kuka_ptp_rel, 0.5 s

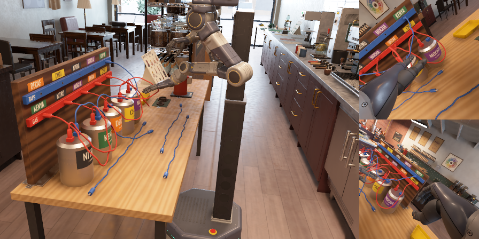R joints 2 -17 62 128 84 -100 -57, 293 -270 395, 37 31 -88, 78 41 47, 26, tips 15 26 124, 21 67 125, 4 67 125, -13 68 121, -27 70 109. L joints -19 -41 -15 120 -32 -39 38, 271 75 213, 12 -10 -99, -98 14 -14, 49, tips 69 -88 87, 34 -146 93, 5 -157 97, -23 -148 93, -49 -124 82. Torso joints 825. Base. Camera -80 1625 734, 15 -92 -37, -98 -18 4

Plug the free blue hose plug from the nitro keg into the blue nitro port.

R: PTP_REL {A1 0.05, A2 -0.03, A3 0.05, A4 0.00, A5 0.08, A6 -0.04, A7 -0.04}
L: PTP_REL {A1 0.39, A2 -1.27, A3 -0.69, A4 0.50, A5 -1.19, A6 0.54, A7 0.62}
